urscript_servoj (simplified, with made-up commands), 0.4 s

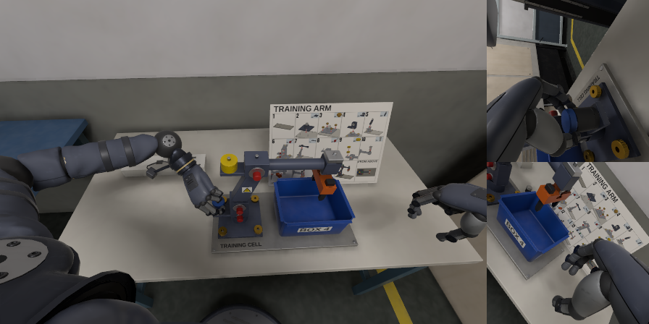R joints 83 85 -83 126 92 -53 -5, 430 -281 243, 0 0 -100, 71 71 0, 41, tips 15 18 124, 23 75 125, 6 75 126, -10 40 66, -21 39 60. L joints 48 67 -68 107 122 -67 -138, 394 200 114, 32 -51 -80, 85 53 0, 29, tips 13 -23 124, 24 -69 125, 7 -67 125, -10 -43 56, -22 -42 51. Torso joints 700. Base. Head 19 48. Camera 122 25 650, 63 22 -75, 33 -94 0
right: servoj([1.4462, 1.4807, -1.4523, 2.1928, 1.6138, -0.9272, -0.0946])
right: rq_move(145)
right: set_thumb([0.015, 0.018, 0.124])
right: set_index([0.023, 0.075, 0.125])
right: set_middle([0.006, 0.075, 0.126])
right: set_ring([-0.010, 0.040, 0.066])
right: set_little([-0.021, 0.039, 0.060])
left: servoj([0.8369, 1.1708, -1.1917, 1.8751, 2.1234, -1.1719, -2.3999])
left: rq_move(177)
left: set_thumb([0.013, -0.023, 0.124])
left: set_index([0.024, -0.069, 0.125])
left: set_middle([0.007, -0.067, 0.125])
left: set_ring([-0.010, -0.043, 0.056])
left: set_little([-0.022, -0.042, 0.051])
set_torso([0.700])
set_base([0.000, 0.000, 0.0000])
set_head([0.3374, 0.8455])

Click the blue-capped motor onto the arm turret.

right: servoj([1.4483, 1.4823, -1.4507, 2.1954, 1.6147, -0.9294, -0.0932])
right: rq_move(146)
right: set_thumb([0.016, 0.018, 0.124])
right: set_ring([-0.010, 0.040, 0.067])
left: servoj([0.8478, 1.1803, -1.1834, 1.8963, 2.1184, -1.1802, -2.3733])
left: rq_move(216)
left: set_thumb([0.020, -0.066, 0.106])
left: set_index([0.021, -0.048, 0.119])
left: set_middle([0.006, -0.048, 0.117])
left: set_little([-0.021, -0.041, 0.051])
set_base([0.000, 0.000, -0.0001])
set_head([0.3361, 0.8451])
